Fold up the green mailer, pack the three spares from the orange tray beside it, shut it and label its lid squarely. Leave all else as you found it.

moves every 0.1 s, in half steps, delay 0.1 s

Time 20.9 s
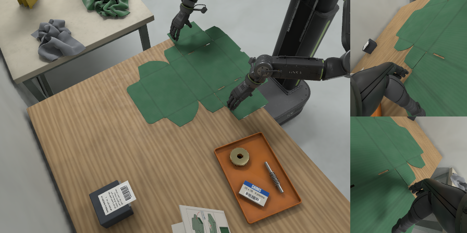C560 R496761519508599515427516433081t513489603i517589604m503589605r489590602l476588586e535711599 L552760419516599503592484536081t513511603i517412605m503411605r489410602l476412586e640700414

R606496425490458510500 L502486467536484515500
R616504419487456510500 L505492466539482514500
R616508419487454510500e516530469 L507496468542482514500
R613512420487456510500e515530464 L507500468542482514500e515492496
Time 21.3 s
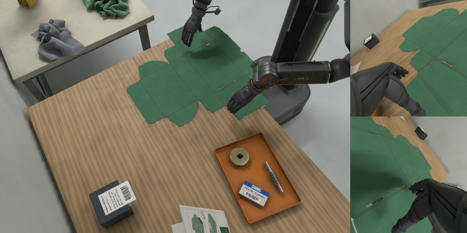C560 R510760508500599511442509419081t513489603i517589604m503589605r489590602l476588586e538715596 L551758415508597522590484540081t513511603i517412605m503410605r489410602l476412586e643698413

R600514430488460509500 L508504469542482514500
R578512446491470506500 L508506469541482516500
R556510462494478505500 L509506472541482516500
R539508474495484504500 L508506473541482518500
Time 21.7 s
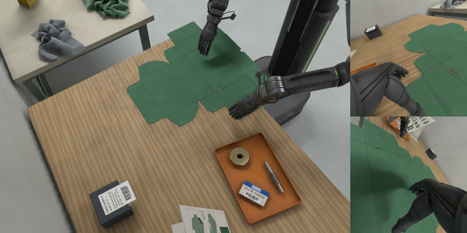C560 R527762496493600504462501408081t513489603i517589604m503589605r489590602l476588586e540719591 L552758411497589545587480544081t513511603i517412605m503410605r489410602l476412586e646697413

R532510481496488502500 L507508478540482520500
R526514485496490502500 L505510484538484523500
R518518489 L500510490532486527500
R512524494496496505500 L494510501524488531500
